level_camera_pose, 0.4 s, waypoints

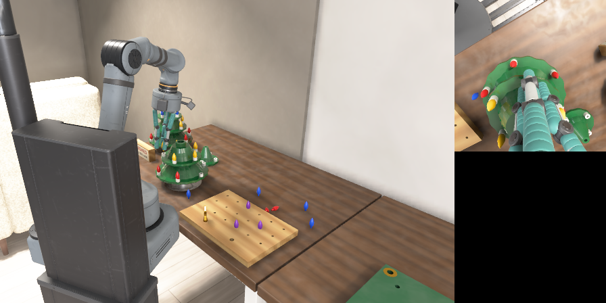R -231 512 1189, -16 98 -7, -82 -10 57, 17. Base. Camera 664, 1 41 91, 100 -1 0
R442628547484598493418490557017 B500500500

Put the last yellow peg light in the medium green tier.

R442629547484598493418491557013
